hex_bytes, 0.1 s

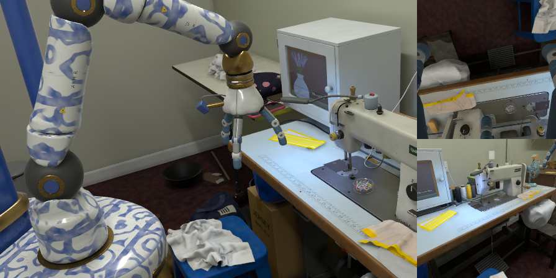R 28 443 974, 0 100 0, 37 0 93, 142, tips 0 -82 147, 71 41 147, -71 41 147. Camera 696, -6 39 92, 99 15 0

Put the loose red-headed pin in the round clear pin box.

7FA81B81D800800800000800800800800800800800800800
